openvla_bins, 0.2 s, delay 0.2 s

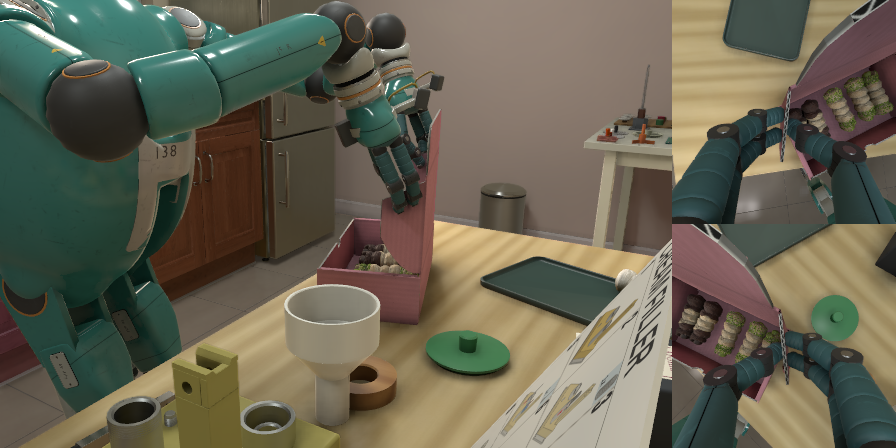R 90 -36 824, 38 83 40, 26 32 -91, 0, tips 0 -7 145, 12 7 146, -12 8 146. L 154 -116 1082, 28 96 -1, -66 18 -73, 0, tips 0 8 145, 12 -6 147, -12 -7 147. Base. Camera 403, 0 -95 -30

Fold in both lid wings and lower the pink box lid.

128 127 132 134 153 138 0 128 128 128 128 128 128 128 128 128 126 129 125 123 100 123 0 128 128 128 128 128 128 128 128 128 128 128 128
